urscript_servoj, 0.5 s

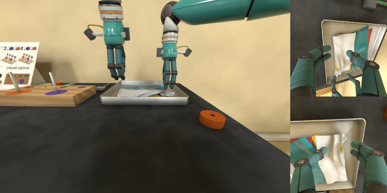R joints 106 40 -66 70 88 -96 -128, 593 -90 70, -4 0 -100, -100 0 4, 60, tips 0 -38 146, 12 39 147, -12 39 147. L joints 109 53 -69 104 -102 89 74, 552 87 118, 31 0 -95, 95 -2 31, 39, tips 0 29 146, 12 -28 147, -12 -27 147. Torso joints 407. Base. Head 0 20. Camera 192 0 155, 94 0 -34, 0 -100 0
servoj([1.8427, 0.7043, -1.1600, 1.2145, 1.5376, -1.6764, -2.2351]) # right
rq_move(134) # right
set_thumb([0.000, -0.038, 0.146]) # right
set_index([0.012, 0.039, 0.147]) # right
set_middle([-0.012, 0.039, 0.147]) # right
servoj([1.8956, 0.9309, -1.2014, 1.8153, -1.7788, 1.5528, 1.2838]) # left
rq_move(176) # left
set_thumb([0.000, 0.029, 0.146]) # left
set_index([0.012, -0.028, 0.147]) # left
set_middle([-0.012, -0.027, 0.147]) # left
set_torso([0.407])
set_base([0.000, 0.000, 0.0000])
set_head([0.0006, 0.3502])

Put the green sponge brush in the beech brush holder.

servoj([1.8707, 0.7101, -1.1436, 1.2123, 1.5531, -1.7121, -2.2320]) # right
rq_move(132) # right
set_thumb([0.000, -0.039, 0.146]) # right
set_middle([-0.012, -0.028, 0.147]) # left
